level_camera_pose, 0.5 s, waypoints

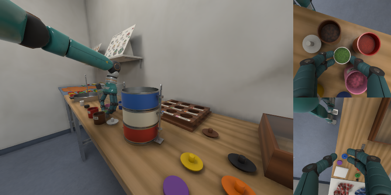R 336 -53 -179, 0 100 -1, 53 1 85, 24, tips 0 -21 145, 12 20 146, -12 20 147. L -215 195 490, -16 95 -26, -85 0 52, 36, tips 0 26 145, 12 -27 146, -12 -26 146. Base. Head 46 14. Camera 229, 0 25 97, 100 0 0
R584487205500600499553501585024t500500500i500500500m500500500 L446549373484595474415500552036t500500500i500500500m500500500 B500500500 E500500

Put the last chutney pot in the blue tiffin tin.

Ri500501500 L447534371484595474415500552019t500495499i500507499m500502500
